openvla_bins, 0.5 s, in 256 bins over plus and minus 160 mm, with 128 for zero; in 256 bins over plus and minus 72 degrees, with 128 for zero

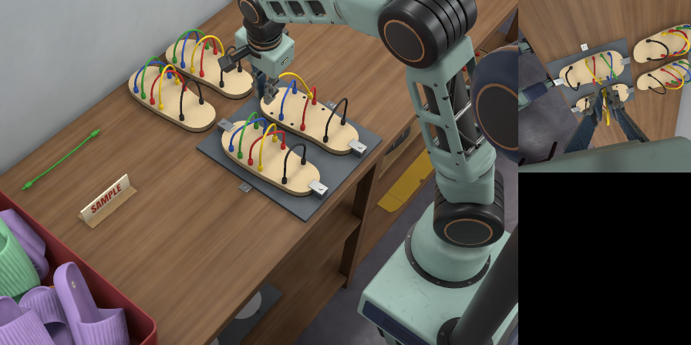R 13 -163 1328, 2 43 90, -75 -59 29, 10. Base. Camera 1191, 0 -60 -80

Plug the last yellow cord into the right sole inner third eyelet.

170 120 202 136 134 116 1 128 128 128
